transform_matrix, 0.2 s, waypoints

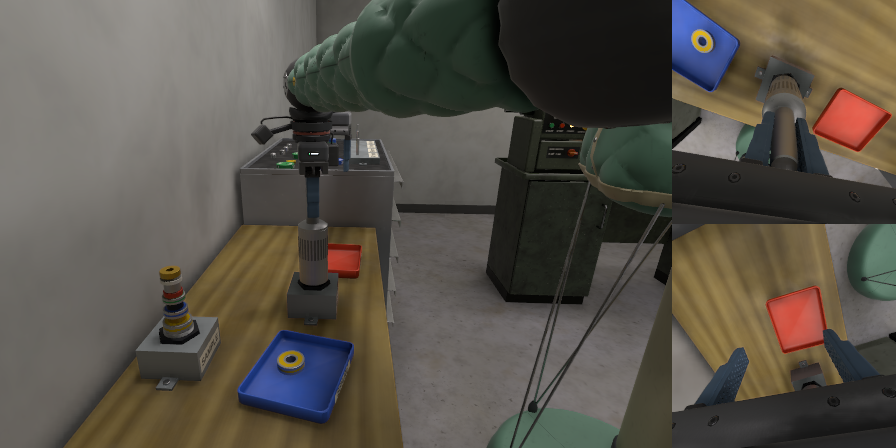R 729 105 229, 0 0 -100, -99 -17 0, 84. L 665 342 202, 0 0 -100, 44 -90 0, 22. Camera 402 959 414, 31 -89 -34, -94 -34 1
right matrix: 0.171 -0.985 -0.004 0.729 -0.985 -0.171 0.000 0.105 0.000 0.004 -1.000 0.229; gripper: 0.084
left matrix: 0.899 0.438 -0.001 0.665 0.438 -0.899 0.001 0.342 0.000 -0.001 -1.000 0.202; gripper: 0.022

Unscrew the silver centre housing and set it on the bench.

right matrix: 0.170 -0.985 -0.004 0.729 -0.985 -0.170 0.000 0.105 0.000 0.004 -1.000 0.229
left matrix: 0.591 0.807 -0.003 0.665 0.807 -0.591 0.000 0.342 -0.002 -0.002 -1.000 0.202; gripper: 0.000
